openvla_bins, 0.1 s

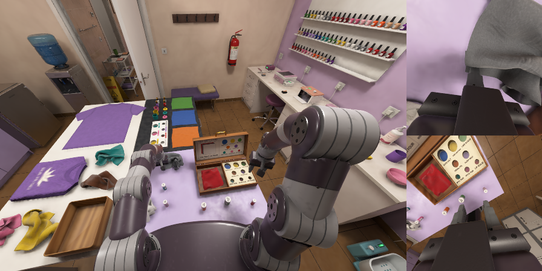R 257 171 664, 2 66 75, 97 17 -18, 42. L -293 243 1008, 0 70 71, 97 -17 17, 0. Base. Camera 1699, 0 -71 -71

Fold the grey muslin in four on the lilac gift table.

128 128 128 128 128 128 114 128 127 128 128 128 128 0 128 128 128
